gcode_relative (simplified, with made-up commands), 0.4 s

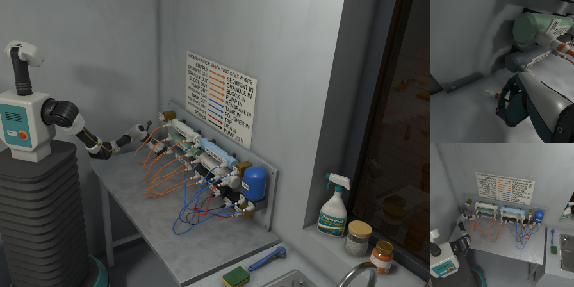R 584 -418 844, 42 -5 -91, -14 -99 0, 0, tips 18 36 106, 19 54 108, 6 44 65, -10 41 58, -21 40 53. Base. Camera -1403 -1235 1970, 87 21 -44, 26 -97 5

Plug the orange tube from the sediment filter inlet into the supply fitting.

G91 G1 X0.2 Y-0.1 Z6.2
M100 (middle) 0.0 1.0 -1.5
M100 (ring) 0.1 0.9 -0.9
M100 (little) -0.3 0.6 -1.4
